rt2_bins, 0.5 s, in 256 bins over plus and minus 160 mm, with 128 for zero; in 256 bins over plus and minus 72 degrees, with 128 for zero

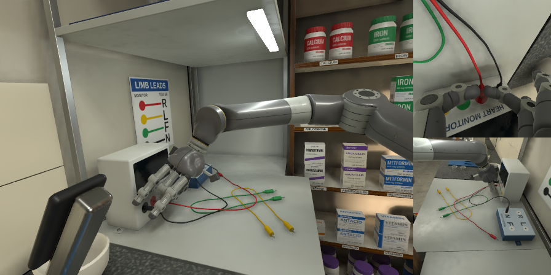R 589 513 52, 2 58 -81, -76 53 36, 5, tips 0 -16 159, 30 103 173, 0 12 161, -30 95 176. Base. Camera -29 563 352, 94 -29 -19, -30 -95 -6

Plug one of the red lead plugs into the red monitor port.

0 132 135 128 128 128 128 255 128 131 126 128 123 130 128 125 125 128 128 128 128 128 128
